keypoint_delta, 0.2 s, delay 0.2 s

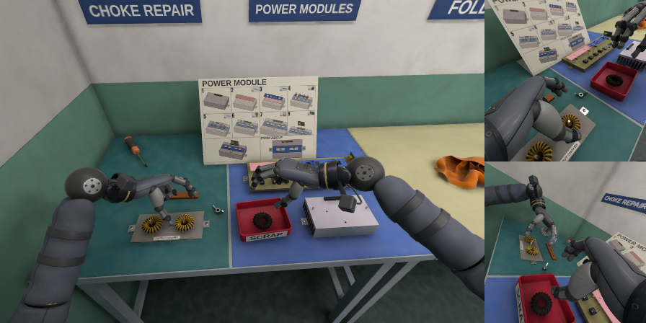R 62 436 379, -54 84 5, -76 -52 40, 61, tips 16 9 124, 24 85 126, 7 84 126, -10 40 66, -21 39 59. L -160 486 380, 52 84 -14, -39 8 -92, 80, tips 15 1 124, 24 -94 125, 6 -94 125, -10 -41 63, -21 -39 58. Base. Camera 1386, 0 66 76, 100 0 0

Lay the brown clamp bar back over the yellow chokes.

R500500500496497502503502498t500500500m500501500r500500500l500500500 L500498501502500503499501495t500501500i498498500m500506499r500501502l500500502 B500500500
